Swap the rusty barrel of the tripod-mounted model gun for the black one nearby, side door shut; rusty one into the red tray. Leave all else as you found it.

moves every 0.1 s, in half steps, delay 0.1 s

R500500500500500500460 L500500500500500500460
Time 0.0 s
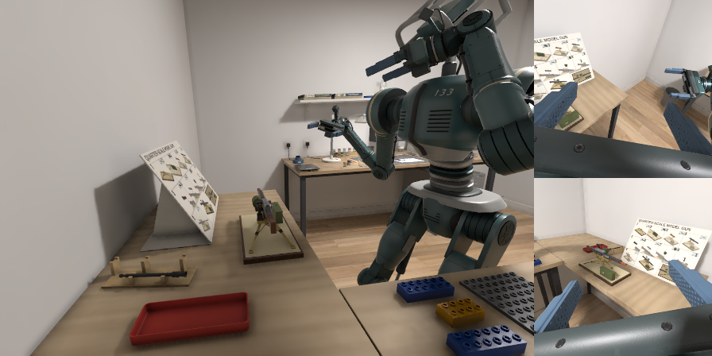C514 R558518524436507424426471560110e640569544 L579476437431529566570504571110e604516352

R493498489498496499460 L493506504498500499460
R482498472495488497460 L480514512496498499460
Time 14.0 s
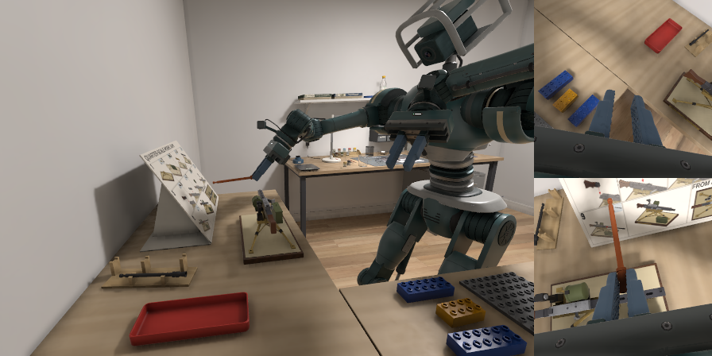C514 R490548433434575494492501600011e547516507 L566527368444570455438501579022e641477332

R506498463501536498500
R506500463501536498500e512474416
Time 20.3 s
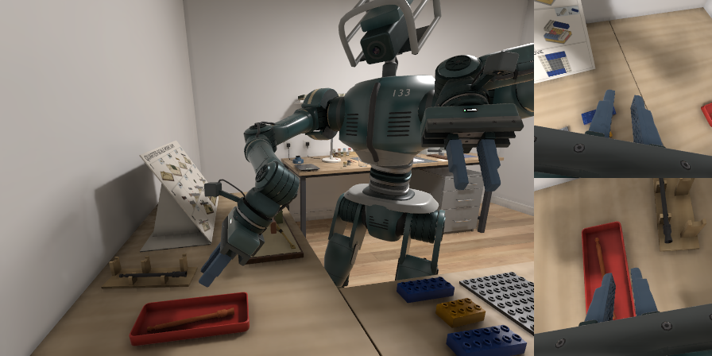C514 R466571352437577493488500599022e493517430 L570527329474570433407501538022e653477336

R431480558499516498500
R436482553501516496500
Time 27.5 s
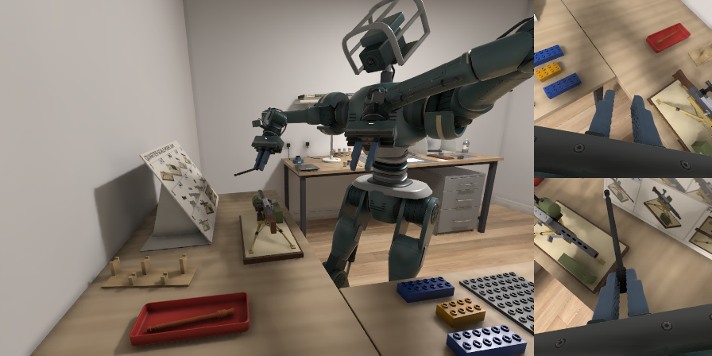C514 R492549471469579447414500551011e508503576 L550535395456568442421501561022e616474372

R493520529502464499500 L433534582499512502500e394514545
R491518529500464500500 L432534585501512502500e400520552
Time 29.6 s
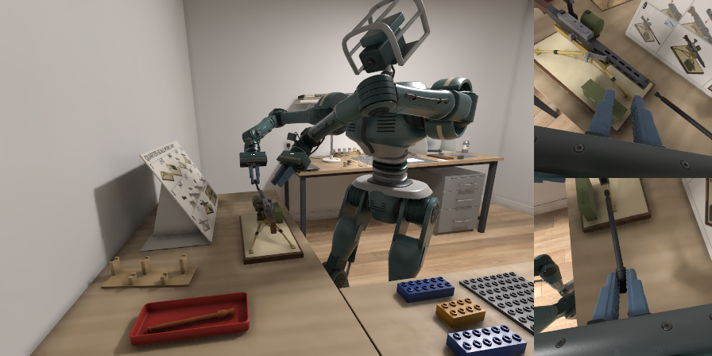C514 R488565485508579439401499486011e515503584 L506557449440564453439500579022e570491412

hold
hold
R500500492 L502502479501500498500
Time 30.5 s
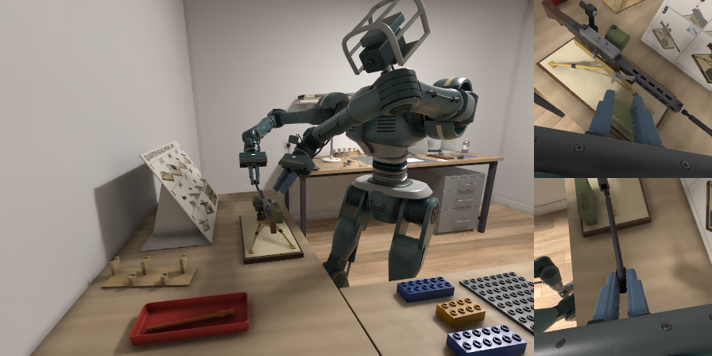C514 R488565482508579439401499486011e513504582 L507559431442569457440500580022e578490397

L486518479
L483520484
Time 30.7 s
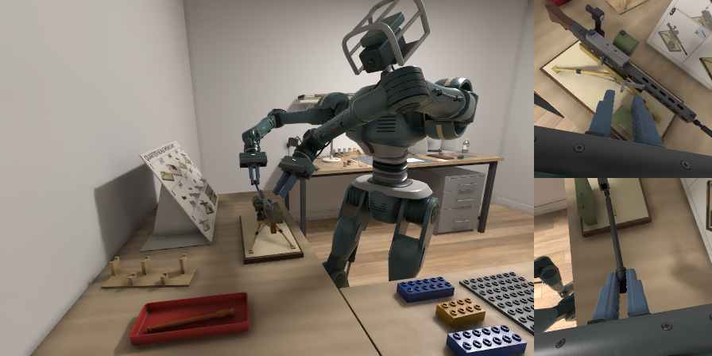C514 R488565482508579439401499486011e513504582 L506561428443570457440500580022e578490396

L486518487
L492510494
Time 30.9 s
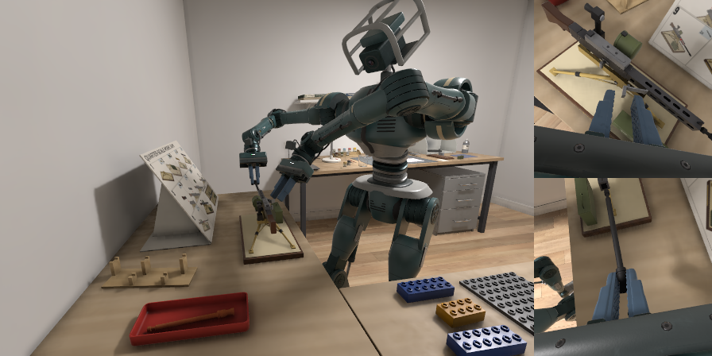C514 R488565482508579439401499486011e513504582 L505563426443570457440500580022e578492396

hold
hold
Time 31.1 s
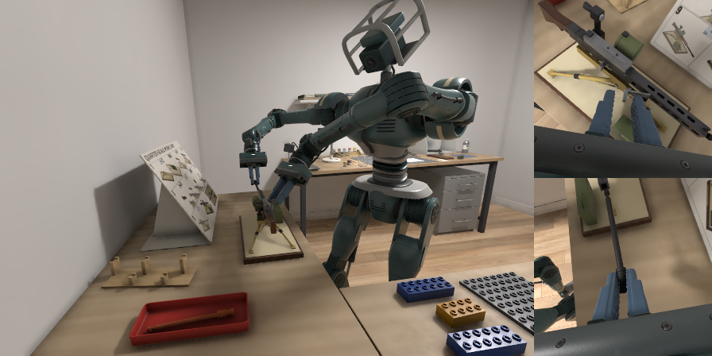C514 R488565482508579439401499486011e513504582 L504564426443570457440500580022e578492396

L500500500500500500478
hold
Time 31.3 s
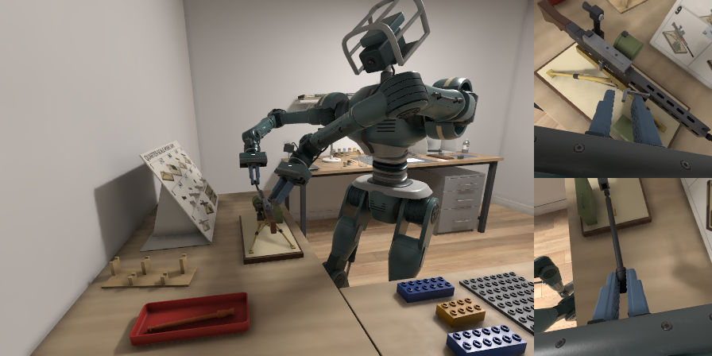C514 R488565482508579439401499486011e513504582 L504564426443570457440500580021e578492396

hold
hold
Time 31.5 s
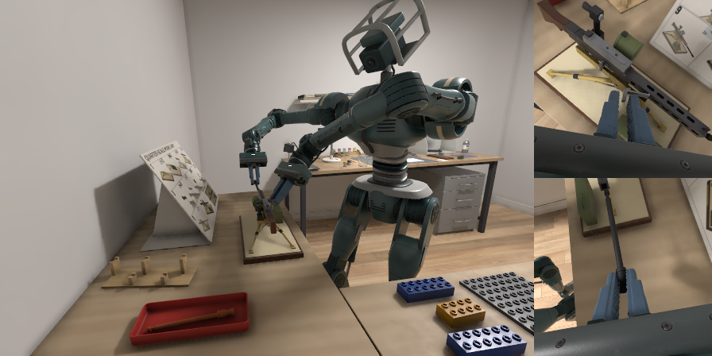C514 R488565482508579439401500486011e513504582 L504564426443570457440500580004e578492396

hold
hold
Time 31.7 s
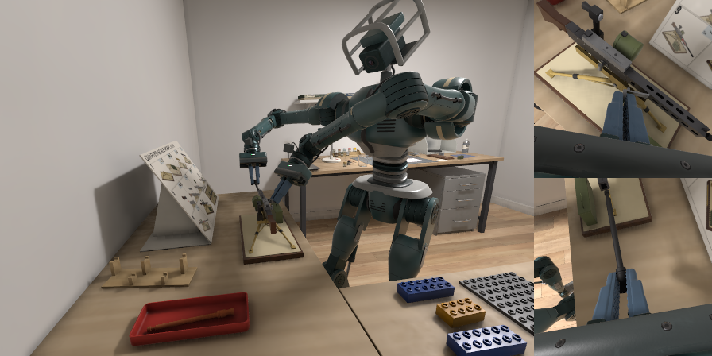C514 R488565483508579439401500486011e513504582 L504564426443570457440500580003e578492396

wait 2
R503496497
R505494495
R504496491
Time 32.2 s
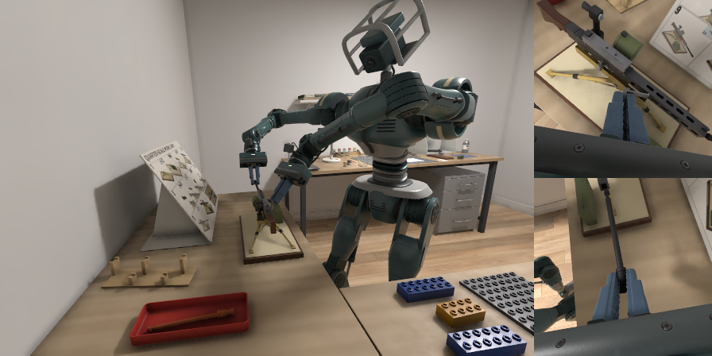C514 R488564482508579439401500486011e513504582 L504564426443570457440500580003e578492396

R503500489
R503500487
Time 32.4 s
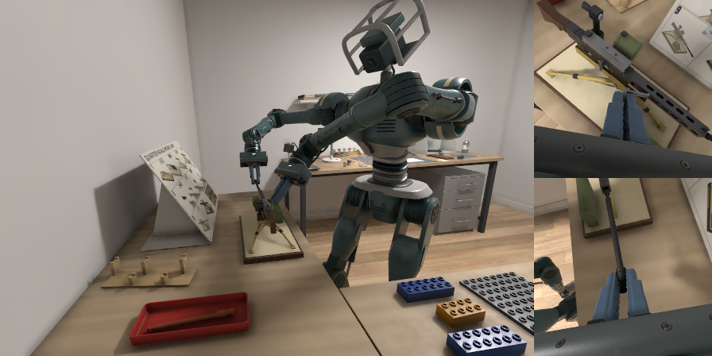C514 R489564481508579439401500486011e513504582 L504564426443570457440500580003e578492396

R501500489
R501500489
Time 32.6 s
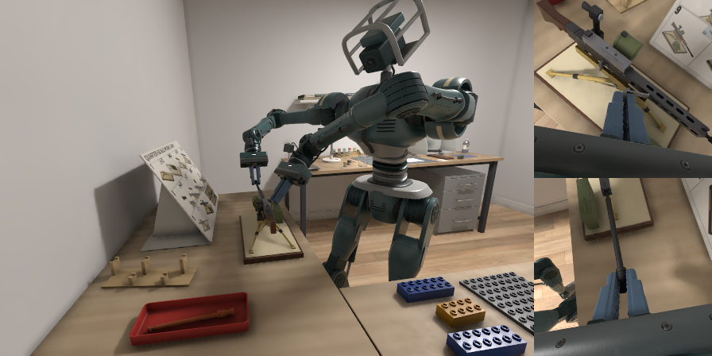C514 R489564480508579439401500486011e512504581 L504564426443570457440500580003e578492396

R503498489
R503498487
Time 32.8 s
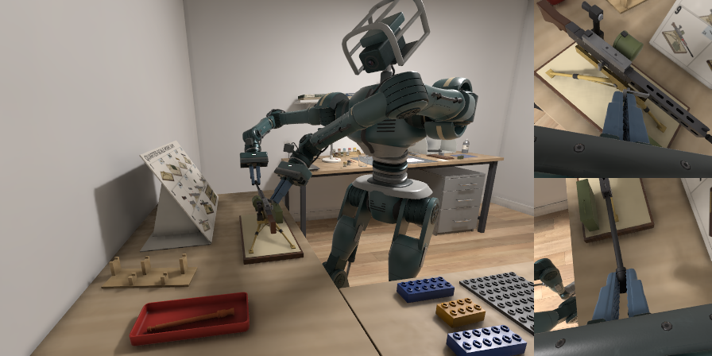C514 R489564479508579439401500486011e511504580 L504564426443570457440500580003e578492396

R501500489
R500500494
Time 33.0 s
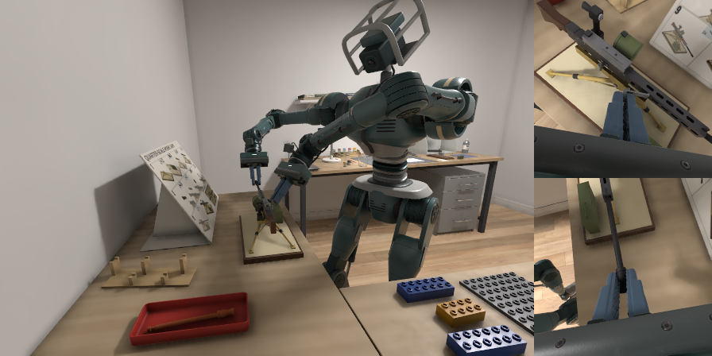C514 R489564477508579439401500486011e511505579 L504564426443570457440500580003e578492396

hold
hold
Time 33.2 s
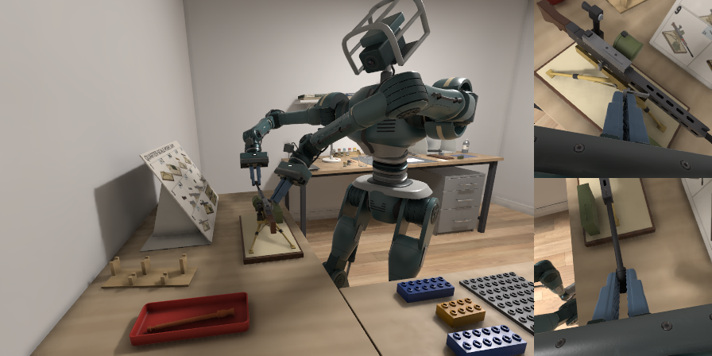C514 R489564477508579439401500486011e510505579 L504564426443570457440500580003e578492396

R502500485
R504500468
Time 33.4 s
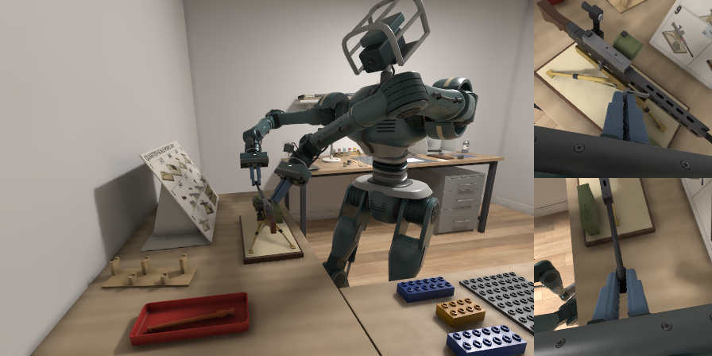C514 R490564477508579439401500486011e510505578 L504564426443570457440500580003e578492396

R506500461
R505500459
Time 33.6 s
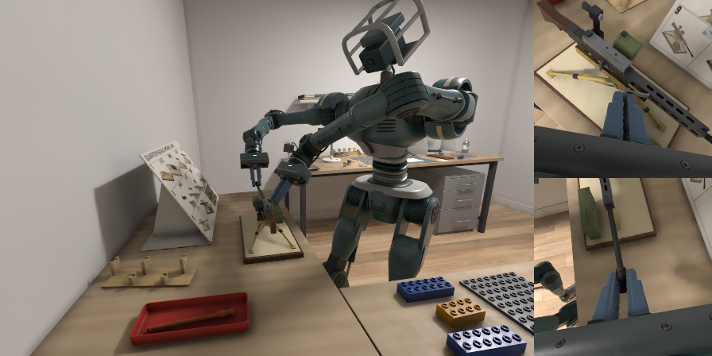C514 R490564472509579439401500486011e507506575 L504564426443570457440500580003e578492396

R506500455
R508500452
